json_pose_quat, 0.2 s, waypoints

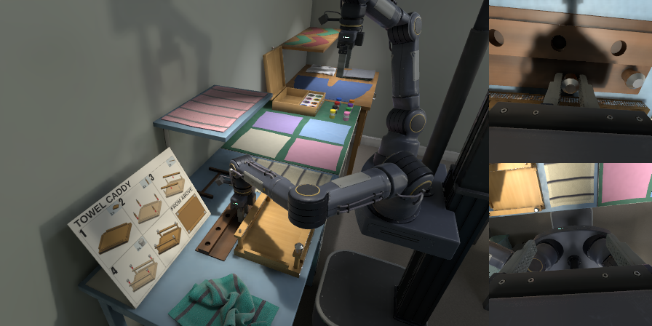R 309 -6 517, 0 0 -100, 0 -100 0, 110. L 540 287 20, 0 0 -100, 0 -100 0, 24. Base. Camera 188 1044 794, 35 -76 -54, -91 -42 0
{"right": {"position": [0.309, -0.006, 0.517], "rotation": [0.001, 1.000, 0.000, -0.001], "gripper": 0.110}, "left": {"position": [0.540, 0.287, 0.020], "rotation": [0.002, 1.000, 0.001, -0.002], "gripper": 0.024}, "base": [0.000, 0.000, 0.000]}

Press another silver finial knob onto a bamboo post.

{"right": {"rotation": [0.000, 1.000, 0.000, -0.001]}, "left": {"position": [0.540, 0.287, 0.023], "rotation": [0.001, 1.000, 0.001, -0.001], "gripper": 0.000}}
